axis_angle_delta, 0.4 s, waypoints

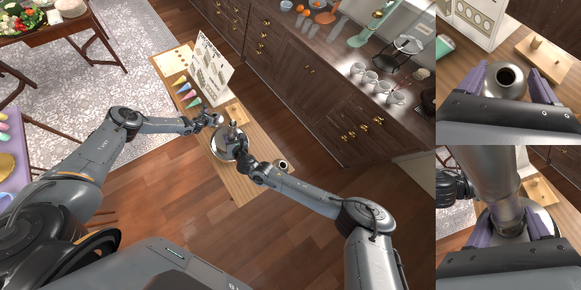R 530 100 997, 66 56 -50, 65 -76 0, 57. L 678 275 883, 82 -5 -57, -6 -100 0, 74. Head 25 69. Camera 211 24 1697, 33 15 -93, 42 -91 0

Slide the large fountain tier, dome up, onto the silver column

right position: 0.0 0.0 -1.0; rotation: 0.40 -0.76 -0.52 0.1; gripper: 4.8
left position: -0.1 -0.1 0.1
head: -0.2 0.0
